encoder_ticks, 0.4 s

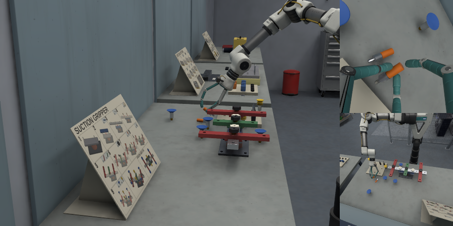R joints -59 120 18 88 -89 14 -86, 622 -464 62, 57 1 -82, 34 -91 23, 24, tips 0 -15 200, 23 13 200, -12 8 201. Torso joints 443. Base. Camera 455 1519 603, 17 -95 -27, -98 -18 0
1371,3409,2252,3045,1034,2206,1066,24,0,-15,200,23,13,200,-12,8,201,443,0,0,2048

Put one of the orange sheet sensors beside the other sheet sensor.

1341,3422,2254,3029,1025,2176,1076,9,0,-10,199,23,13,200,-6,2,199,443,0,0,2048
